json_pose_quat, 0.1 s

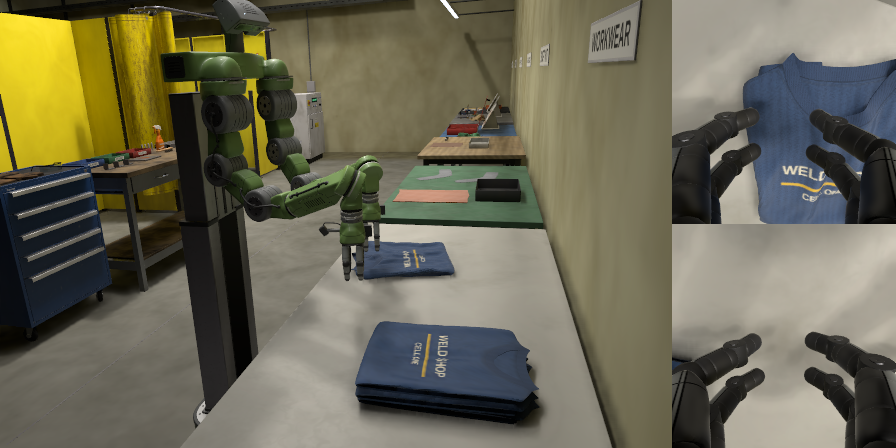R 476 -310 927, 0 0 -100, -19 98 0, 38, tips 18 -27 147, 18 27 147, -18 27 146, -18 -27 147. L 463 -7 905, 0 1 -100, -22 98 1, 44, tips 19 30 146, 18 -30 146, -18 -30 146, -18 30 146. Base. Camera 798 -1582 1448, -27 92 -28, 96 26 -5
{"right": {"position": [0.476, -0.310, 0.927], "rotation": [0.002, -0.095, 0.996, 0.002], "gripper": 0.038, "thumb": [0.018, -0.027, 0.147], "index": [0.018, 0.027, 0.147], "middle": [-0.018, 0.027, 0.146], "ring": [-0.018, -0.027, 0.147]}, "left": {"position": [0.463, -0.007, 0.905], "rotation": [0.002, -0.110, 0.994, 0.005], "gripper": 0.044, "thumb": [0.019, 0.030, 0.146], "index": [0.018, -0.030, 0.146], "middle": [-0.018, -0.030, 0.146], "ring": [-0.018, 0.030, 0.146]}, "base": [0.000, 0.000, 0.000]}

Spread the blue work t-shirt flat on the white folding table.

{"right": {"position": [0.475, -0.315, 0.927], "rotation": [0.002, -0.101, 0.995, 0.002], "middle": [-0.018, 0.027, 0.147]}, "left": {"position": [0.461, -0.029, 0.898], "rotation": [0.002, -0.110, 0.994, 0.002], "thumb": [0.019, 0.030, 0.147], "middle": [-0.018, -0.029, 0.147]}}
